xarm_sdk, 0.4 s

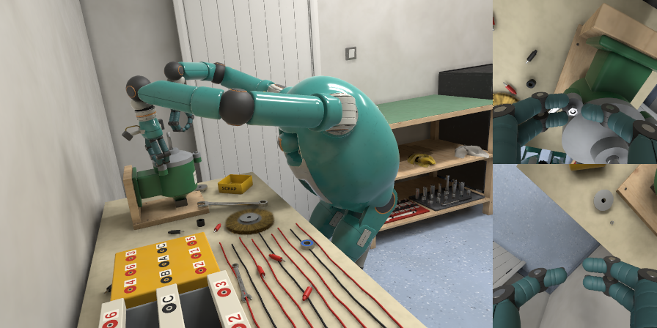R 487 -262 1015, -1 -1 -100, 72 70 -1, 17, tips 0 -18 129, 12 17 130, -12 16 131. L 612 73 989, -6 -10 -99, 32 -95 8, 13, tips 0 16 130, 12 -15 131, -12 -15 131. Base. Camera 631 1170 1282, -25 -92 -29, -95 29 -12
right.set_servo_cartesian([486.6, -261.6, 1014.6, -179.5, 0.1, 134.3])
right.set_gripper_position(115)
right.move_thumb(0.0, -17.6, 129.3)
right.move_index(11.5, 16.6, 130.4)
right.move_middle(-11.5, 16.4, 130.5)
left.set_servo_cartesian([612.3, 72.6, 989.4, 175.7, 5.1, 18.1])
left.set_gripper_position(90)
left.move_thumb(0.0, 15.8, 129.8)
left.move_index(11.5, -14.7, 131.0)
left.move_middle(-11.5, -14.6, 130.5)
base.move(0.0, 0.0, 0.0)

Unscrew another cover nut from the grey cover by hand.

right.set_servo_cartesian([486.6, -261.6, 1014.5, -179.5, 0.1, 134.3])
right.set_gripper_position(116)
right.move_thumb(0.0, -18.0, 129.9)
right.move_index(11.5, 16.9, 130.5)
right.move_middle(-11.5, 16.7, 130.7)
left.set_servo_cartesian([611.1, 67.7, 986.3, 173.6, -0.4, -34.0])
left.set_gripper_position(91)
left.move_thumb(0.0, 15.7, 129.9)
left.move_index(11.5, -14.9, 130.8)
left.move_middle(-11.5, -14.4, 130.4)
